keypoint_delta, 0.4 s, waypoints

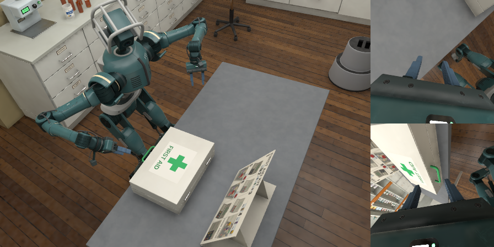R -379 1174 899, 71 68 16, -68 61 40, 60. L -17 1159 1354, 3 95 -31, -100 1 -8, 49. Base. Camera 1343, -6 74 67, 100 8 0

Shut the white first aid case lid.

done
